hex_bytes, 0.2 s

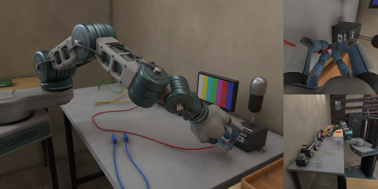R 259 336 595, 67 65 35, 74 -53 -42, 15, tips 0 -20 157, 12 0 154, 0 14 154, -18 0 157. Base. Camera 391, 0 31 95, 100 0 0

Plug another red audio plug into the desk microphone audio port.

800800800800800800EB4800800800800800800800800800800800800800800800
